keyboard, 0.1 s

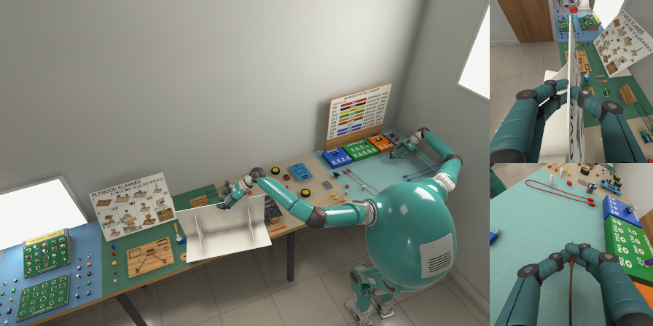R 868 1419 1601, -79 54 -28, -51 -35 79, 0, tips 0 -8 144, 12 -1 142, -12 12 148. L -207 1088 968, -78 62 -11, -15 -2 99, 0, tips 0 6 144, 12 -10 145, -12 -5 146. Base. Camera 2305, -6 66 75, 100 8 0

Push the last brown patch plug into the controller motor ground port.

R> d10 r24 w6 i3 e4 l3 middle 0 -1 0
